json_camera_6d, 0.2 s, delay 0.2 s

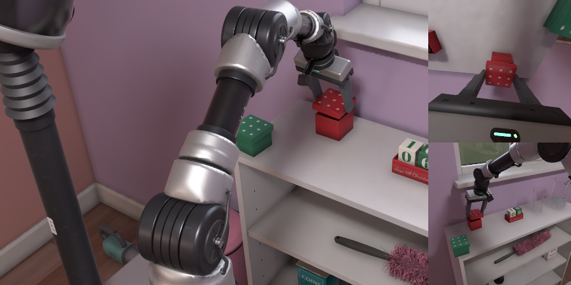R 295 -103 1758, 31 52 80, -77 -35 53, 77. Camera 1052, -11 -81 -57
{"arm": {"position": [0.295, -0.103, 1.758], "rotation": [-0.558, 0.775, -0.297, -0.772, -0.353, 0.529], "gripper": 0.077}}

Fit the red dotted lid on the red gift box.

{"arm": {"position": [0.296, -0.103, 1.767], "rotation": [-0.556, 0.779, -0.291, -0.772, -0.354, 0.527], "gripper": 0.067}}
